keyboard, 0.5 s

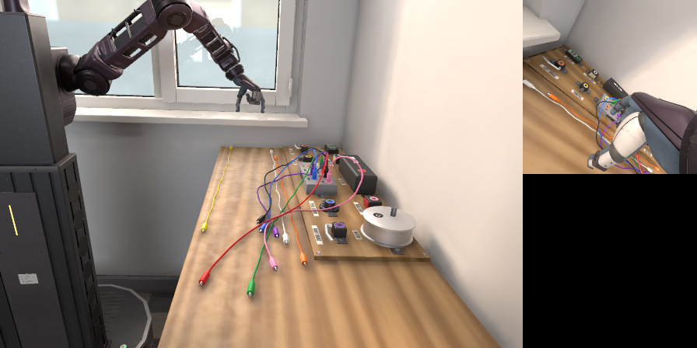R -30 208 1143, -1 99 -10, 99 0 -10, 48, tips 13 -2 104, 13 81 104, 5 36 62, -8 34 55, -17 33 50. Base. Camera 420, 1 36 93, 100 -3 0

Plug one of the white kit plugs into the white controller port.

> d18 f31 w34 i7 q2 x17 thumb 0 12 -13 index 1 -13 -13 B 0 0 -0.1
